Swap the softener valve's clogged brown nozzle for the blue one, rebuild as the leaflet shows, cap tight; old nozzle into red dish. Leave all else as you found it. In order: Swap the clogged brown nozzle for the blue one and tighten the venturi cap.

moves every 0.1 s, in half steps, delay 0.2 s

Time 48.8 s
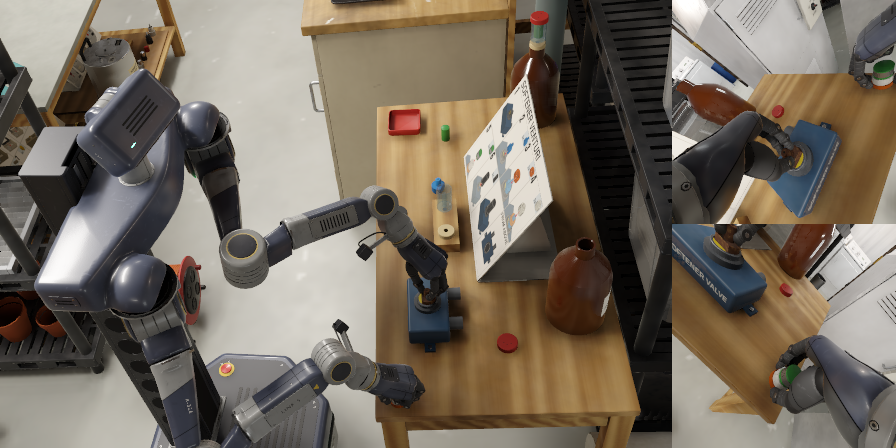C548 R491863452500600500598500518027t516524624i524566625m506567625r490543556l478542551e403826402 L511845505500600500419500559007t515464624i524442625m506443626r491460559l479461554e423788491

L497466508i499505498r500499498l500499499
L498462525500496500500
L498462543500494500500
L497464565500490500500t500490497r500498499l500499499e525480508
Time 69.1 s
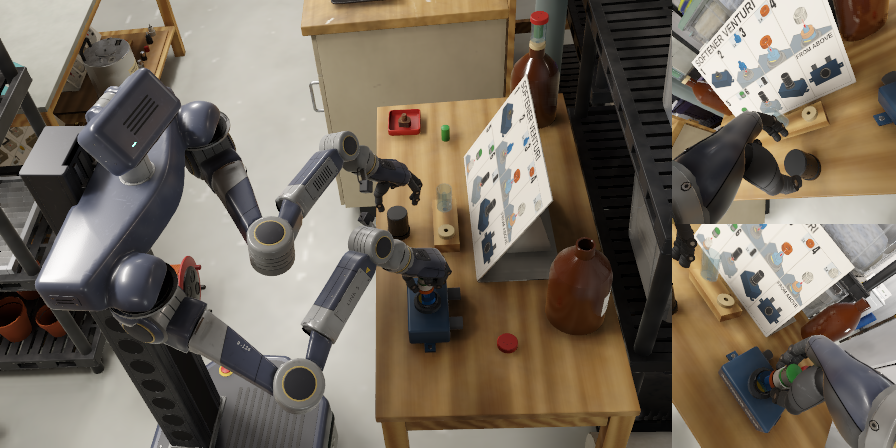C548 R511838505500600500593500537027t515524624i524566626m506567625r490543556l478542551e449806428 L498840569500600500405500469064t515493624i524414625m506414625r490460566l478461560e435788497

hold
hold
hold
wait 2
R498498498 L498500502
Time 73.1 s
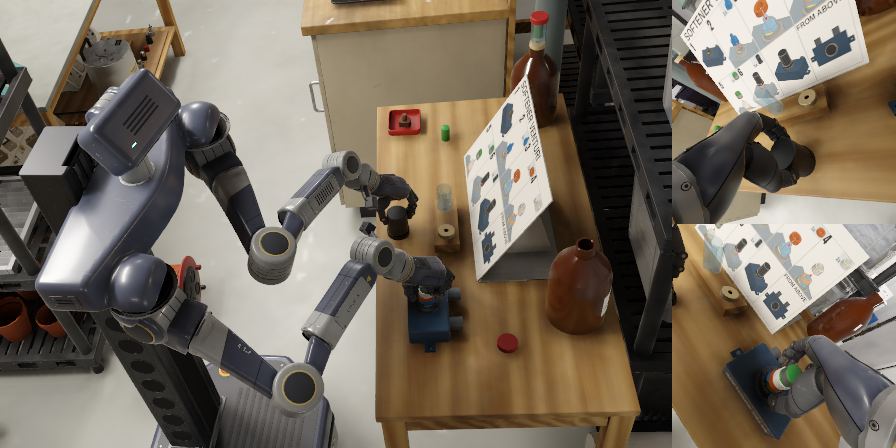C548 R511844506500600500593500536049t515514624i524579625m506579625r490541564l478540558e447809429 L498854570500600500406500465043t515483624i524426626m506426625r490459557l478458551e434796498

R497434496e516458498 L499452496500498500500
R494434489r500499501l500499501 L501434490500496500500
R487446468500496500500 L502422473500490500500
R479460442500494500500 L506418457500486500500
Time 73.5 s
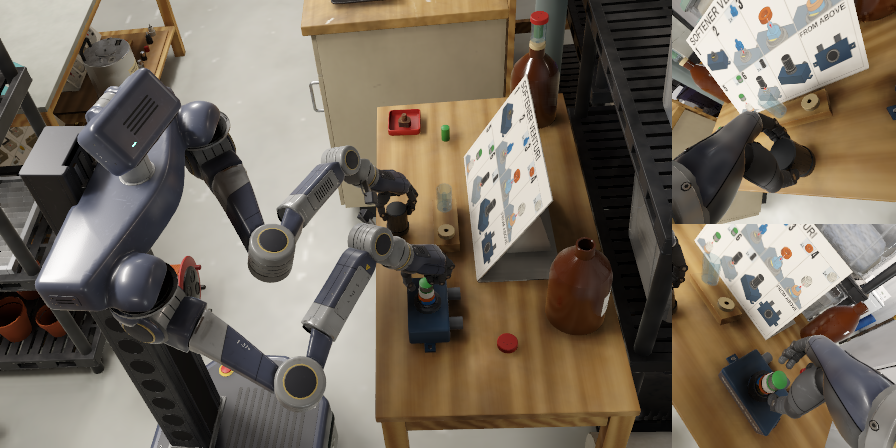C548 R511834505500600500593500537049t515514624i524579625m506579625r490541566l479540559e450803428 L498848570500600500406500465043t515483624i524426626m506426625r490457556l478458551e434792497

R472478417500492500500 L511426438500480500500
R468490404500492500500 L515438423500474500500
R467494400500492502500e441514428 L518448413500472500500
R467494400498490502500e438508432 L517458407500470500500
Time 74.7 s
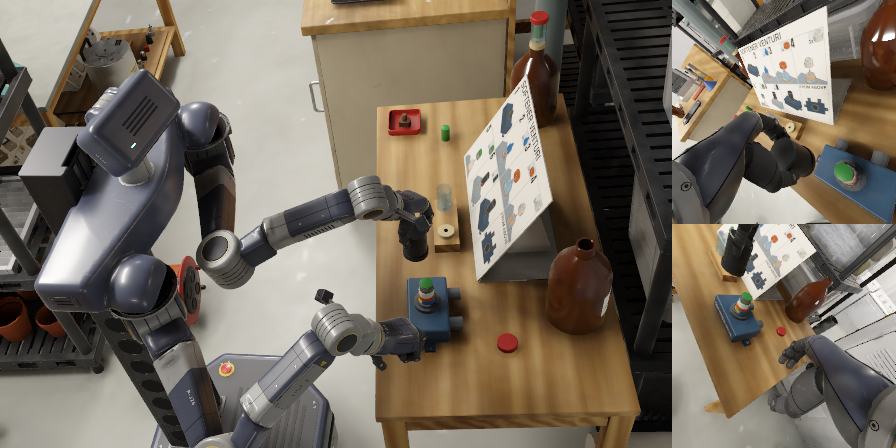C548 R492823447501600500585499553049t515514624i524579625m506579625r490540566l478539560e412810395 L508816517500600501442500418042t515483624i524426626m506426625r490457556l478458551e417784489

R494498485498498500500 L507512465498480498500
L504510483498488500500
L499506496
hold
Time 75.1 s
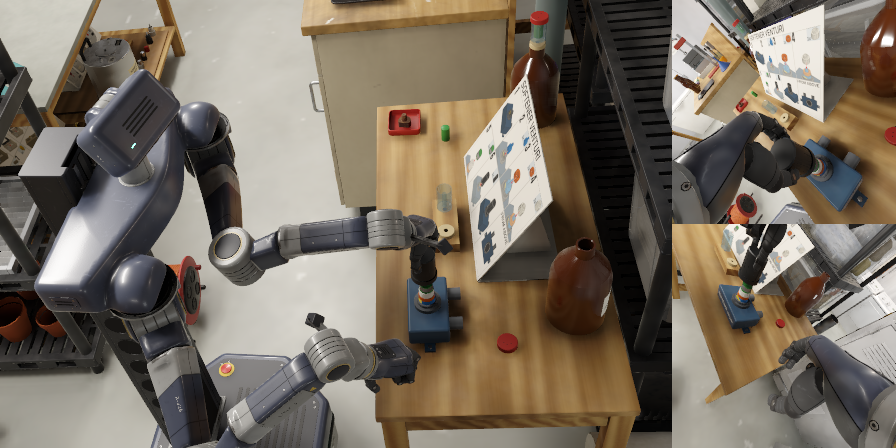C548 R489823440500600500583500555049t515514624i524579625m506579625r490540566l478539560e409810394 L510818506501600501457501410042t515483624i524426626m506426625r490457556l478458551e421785490

hold
hold
hold
hold
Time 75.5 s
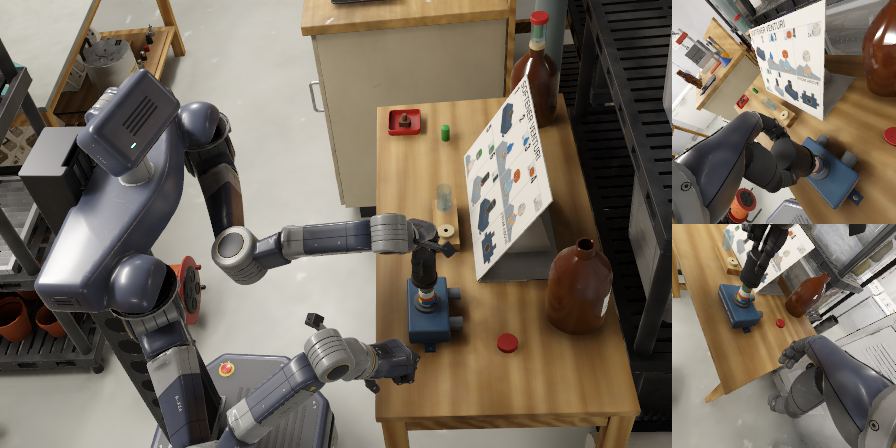C548 R489823440500600500583500555049t515514624i524579625m506579625r490540566l478539560e409810394 L510819505500600500459500409042t515483624i524426626m506426625r490457556l478458551e422785490

R499498504 L498498502
hold
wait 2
L498510502500486500500
L498524502500472500500
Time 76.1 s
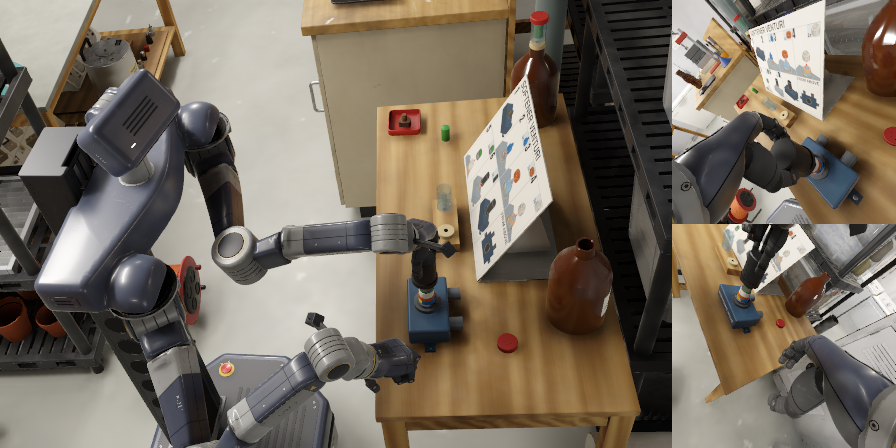C548 R489823440500600500583500555049t515514624i524579625m506579625r490540566l478539560e410810394 L511819505500600500459500409042t515483624i524426626m506426625r490457556l478458551e422785490

L500538502500458500500e539502517
L500546502498448500500
L498548502498448500500
L497546505500454500500
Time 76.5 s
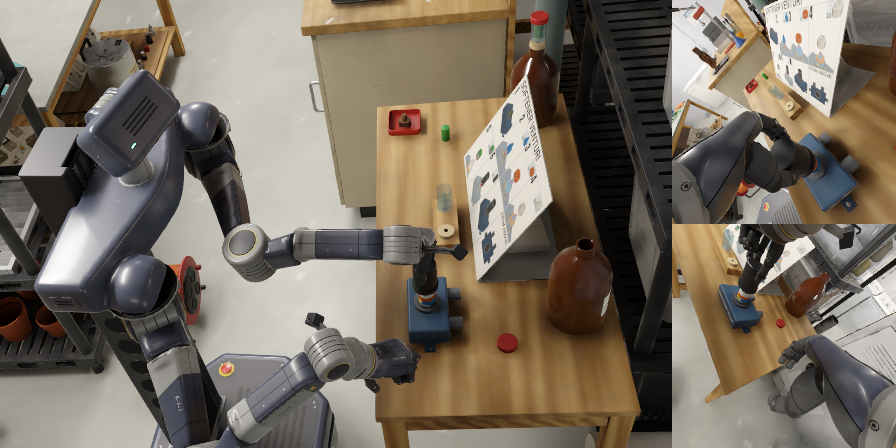C548 R489823440500600500583500555049t515514624i524579625m506579625r490540566l478539560e410810394 L511826505500600500482500402042t515483624i524426626m506426625r490457556l478458551e427786492

L497536505500472500500
L498526502498488500500
L498518500t500482497i500509498
L498510502
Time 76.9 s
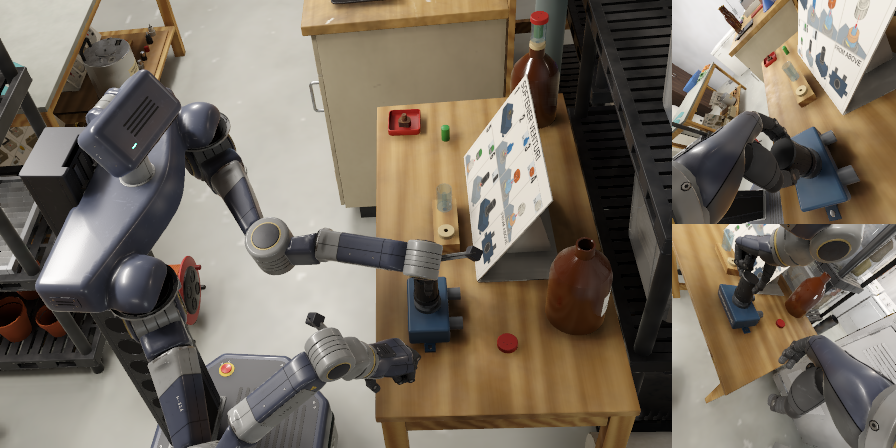C548 R490823440500600500583500555049t515514624i524579625m506579625r490540566l478539560e410810393 L511836505500600500510500400042t515483624i524426626m506426625r490457556l478458551e437788497

L498504502
hold
L496500501
hold
hold
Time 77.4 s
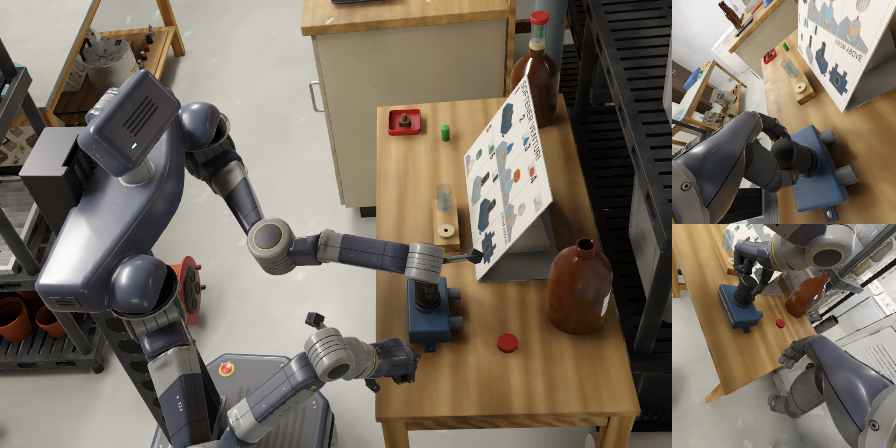C548 R489823440500600500583500555049t515514624i524579625m506579625r490540566l478539560e410810393 L511837505500600500510500401042t515483624i525426625m506425626r490457556l478458551e437789498

L498500500500544500500t501480496m499511497e450510477
L498500500498590500500i498510498
R496498503 L496500499500608500500
L496500499502608498500t501480496e405526473
L496500501500604498500
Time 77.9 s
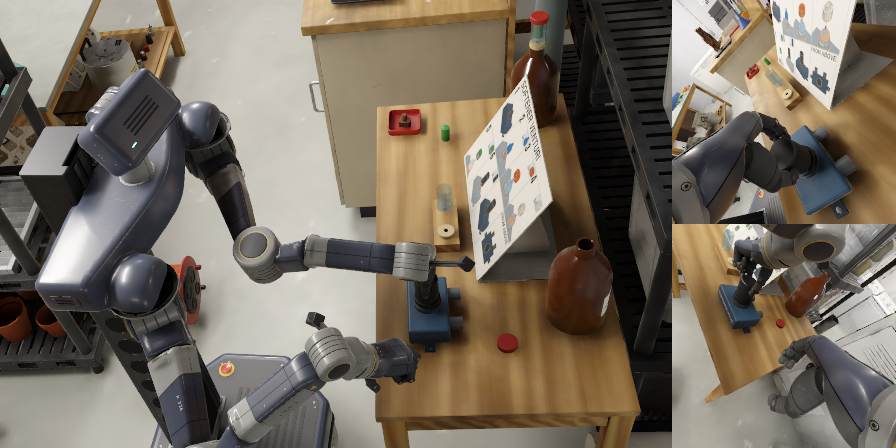C548 R489823440500600500583500555049t515514624i524579625m506579625r490540566l478539560e409810394 L511837505500600499469499405042t515483624i524426625m506425626r490457556l478458551e422793491

L496500501500598498500e443492486
L496500501502590498500
L496500503502584498500
L496500503500582500500
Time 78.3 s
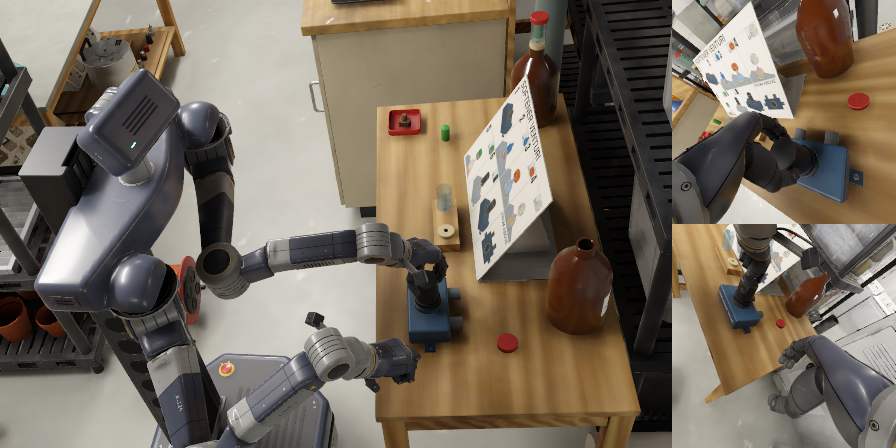C548 R489823440500600500583500555049t515514624i524579625m506579625r490540566l478539560e410810394 L511837505500600499412499452042t515482624i524426625m505425626r490457556l478458551e409792488

L496500503500582500500
L496500503500580498500
L496500503500584498500
L496500503500596500500
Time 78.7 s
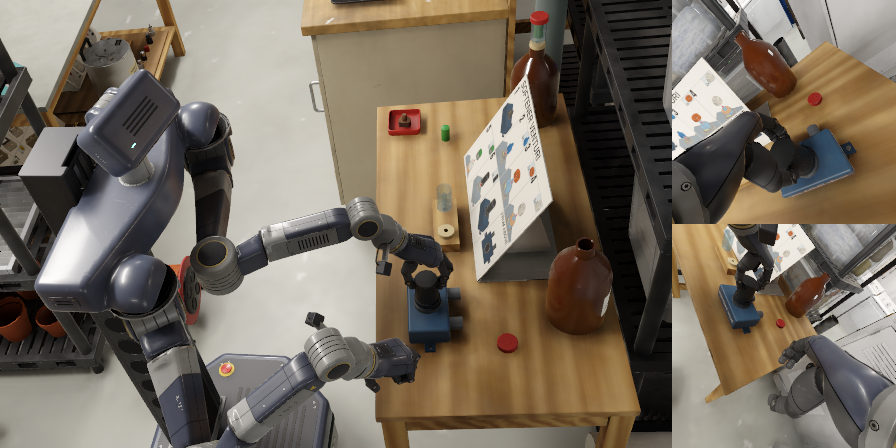C548 R489823440500600500583500555049t515514624i524579625m506579625r490540566l478539560e410810394 L511837505499600500400499503042t515482624i524426625m505425626r490457556l478458551e411787488

L498500502500606500500
L498500502500610500500e599496540
L498500502498608500500
L498500502498608500500e595502557
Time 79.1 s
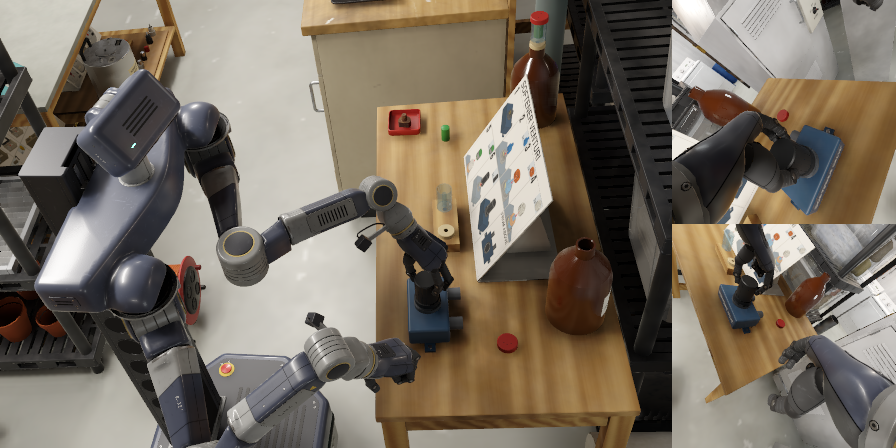C548 R489823440500600500583500555049t515514624i524579625m506579625r490540566l478539560e410810394 L511837505500600500425500567042t515483624i524426625m505426625r490457556l478458551e425786492

L499500504498610500500
L498500502498610500500e576508564
L498500502500608500500t499479496
L498500502500608500500e566498567
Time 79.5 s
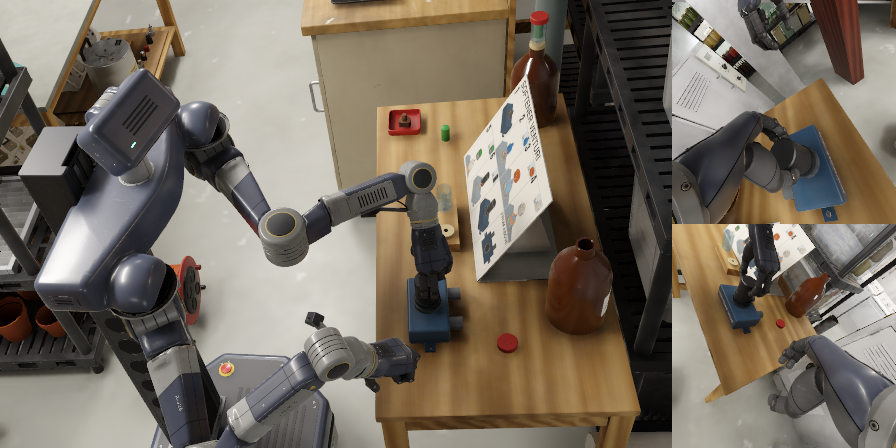C548 R489823440500600500583500555049t515514624i524579625m506579625r490540566l478539560e410810394 L511837505500600500497500600042t516483624i524426625m505426625r490457556l478458551e444786503

L499500504500592500500t499487498i500506499m500506498
L498500502500550500500t500498500i500501500m500501500e531490534
L498500502500516500500t500501500i500499500m500499500
Lt500503500i500498500m500498500
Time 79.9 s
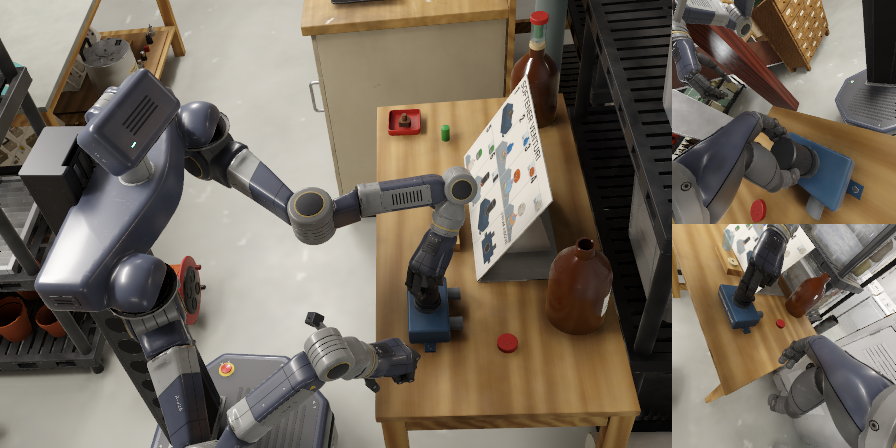C548 R489823440500600500583500555049t515514624i524579625m506579625r490540566l478539560e409810394 L511837505500600500567500574042t516483624i524426625m505426625r490457556l478458551e457787515

L499500504500484500500t499503500i500497500m500496500
L498500502500442500500t499505500i500493500m500493500r500501501l500501501
L498500500498406500500i499493500m500494500r500501502e454500448
L496498503498394500500r500502506l501502505
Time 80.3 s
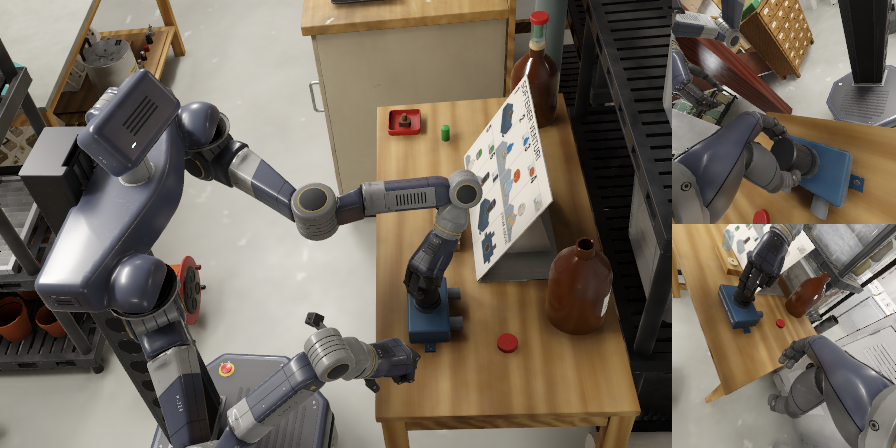C548 R489823440500600500583500555049t515514624i524579625m506579625r490540566l478539560e410810394 L511837505500600500569500573048t516486625i524424625m505423626r490457556l478458551e457786515

L496498503500394500500m501498500r500501504l501501504e435492441
L498500502502394500500r500503504l501502504e429488442
L498498502500394500500r500502503l501501503
L498498502500394500500t500499500r500501503e412498448
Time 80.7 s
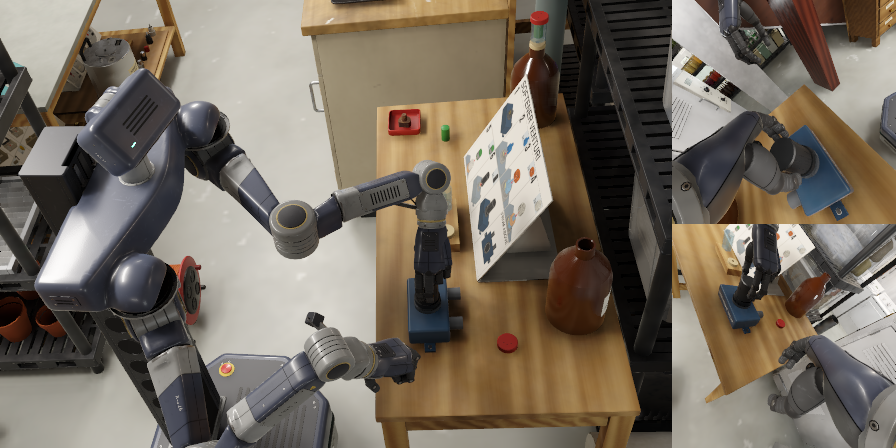C548 R489823440500600500583500555049t515514624i524579625m506579625r490540566l478539560e409810394 L511838505500600500500500600058t515490625i523417625m506417626r490459561l479460555e445785503

L498498502502394500500l500500502
L498498502502396500500r500499501e405500461
L498498502502402498500r500499501e413494470
L500496502502412498500r500499501l500499501e428494480
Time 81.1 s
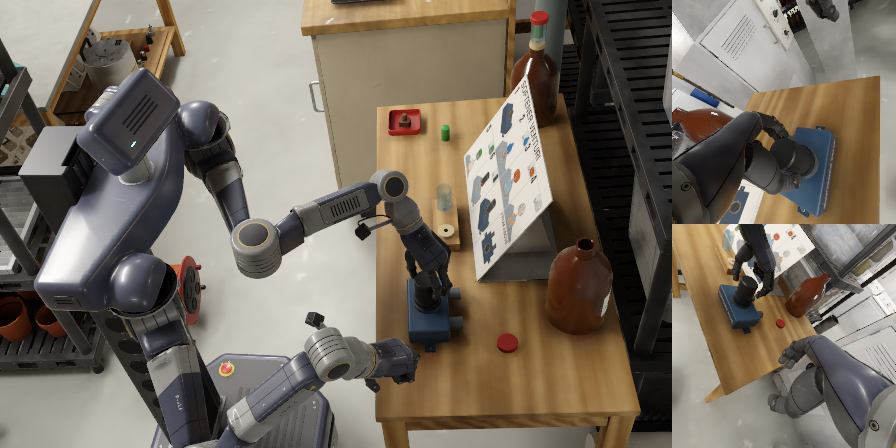C548 R489823440500600500583500555049t515514624i524579625m506579625r490540566l478539560e409810394 L511838505499600500422499562058t515490625i523417625m506417626r490461564l479462558e422784490

L500496500502420498500r500500501
L500498500502424500500r500500501
L500500500500424500500
L500498500500424500500
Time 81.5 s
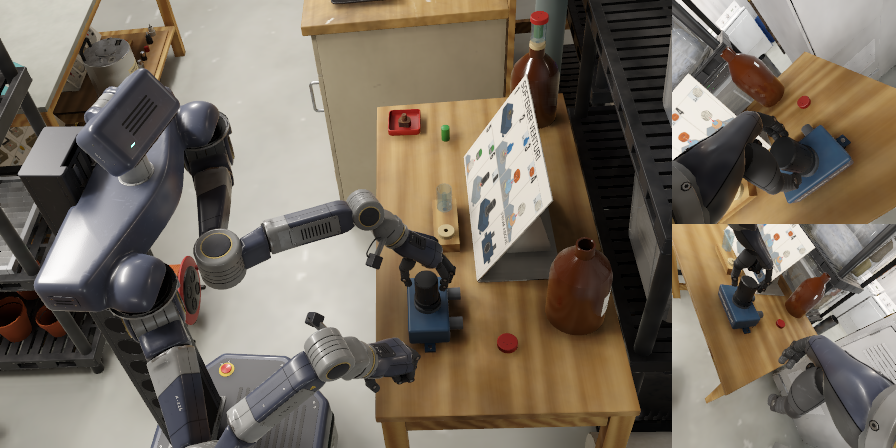C548 R489823440500600500583500555049t515514624i524579625m506579625r490540566l478539560e410810394 L510838505500600499400500508058t515490625i523417625m506417626r490460565l479461559e411784488

L500498500500418500500
L500500502500412500500
L500500502500406500500t500495500i500505500m500505500
L500500502500398500500
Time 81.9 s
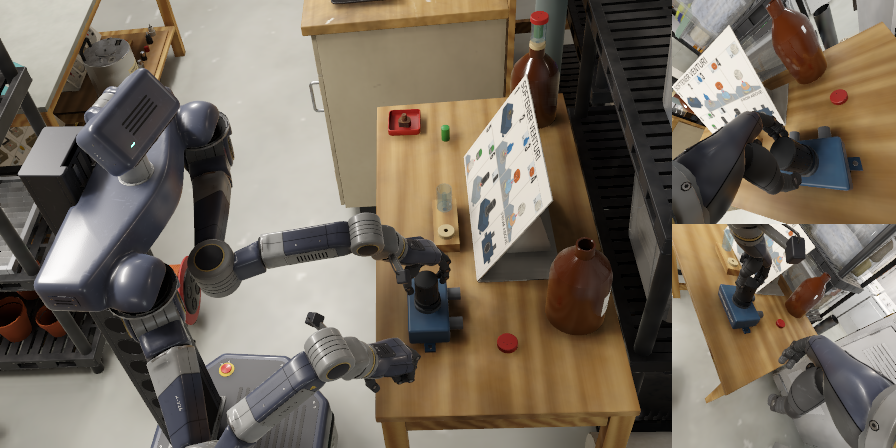C548 R489823440500600500583500555049t515514624i524579625m506579625r490540566l478539560e410810394 L511837505500600499412500452058t515490625i523417625m506417626r490460566l479461560e409791488

L499500504500392500500i500505500m500505500e597482526
L499500504498392500500t499496500i500505500m500505500
L498498502498410500500t499496500i500505500m500506500
L498496502498450502500t500496500i501500500m500501500
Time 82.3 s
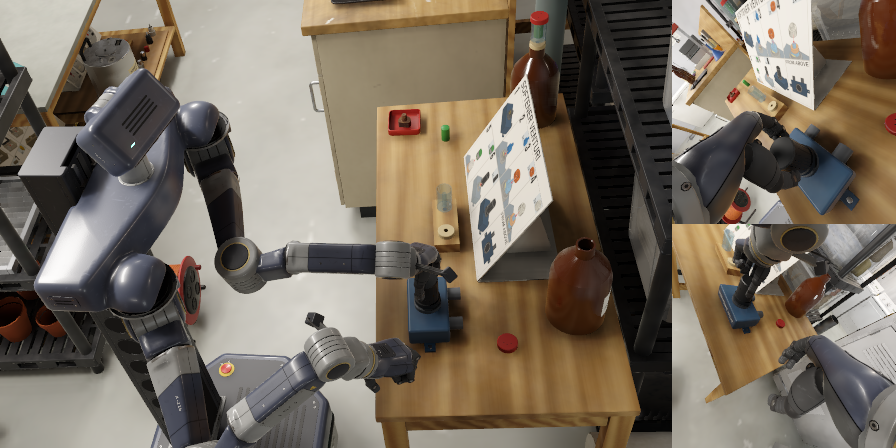C548 R489823440500600500583500555049t515514624i524579625m506579625r490540566l478539560e410810394 L511838505500600500469500405049t516485625i523422625m506421626r490460566l479461560e423793492

Lt501495499i500502499m500502499
L496498501498498500500t503487498i499506499m500506498r500500497l500500498
L498498502498518500500t503480496i499510498m499510497
L498498502498558500500r500500497l501500497e435512469
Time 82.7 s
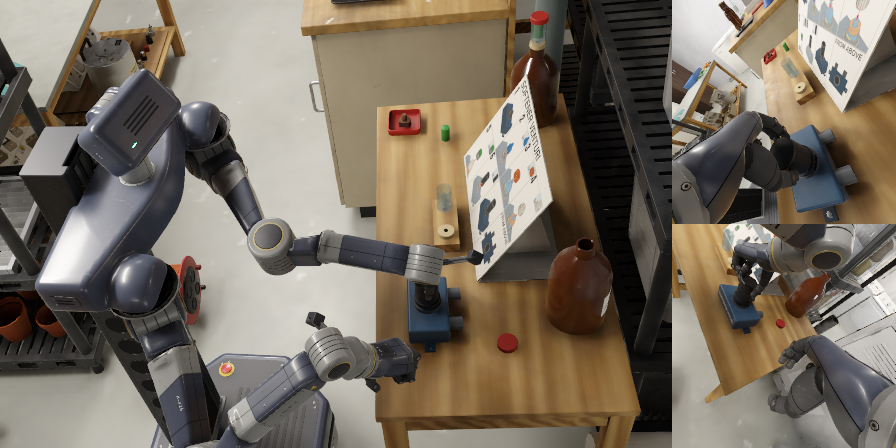C548 R490823440500600500583500555049t515514624i524579625m506579625r490540566l478539560e410810394 L511838505500600500510500401045t514484625i524423625m507423626r490460566l479461560e437789498

L498498500500592498500t502479495i499512498m500511497r500500497
L498498500500606498500t502480496r500500497l501499498
L498498500500606500500r500500497l500500498e412514476
L500498500500602500500r500500497l500500498
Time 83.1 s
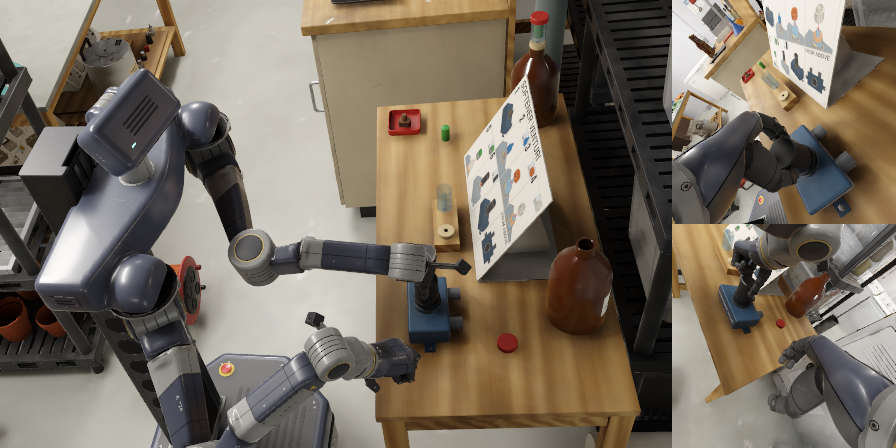C548 R489823440500600500583500555049t515514624i524579625m506579625r490540566l478539560e410810394 L511838505500600499463499407042t515482624i524424625m506425625r490460562l479461556e419794491

L498498500500596498500e452482487
L498498500500588498500m500510498r500499498l500499498
L498498500500580498500
L498498500500578498500e510474499
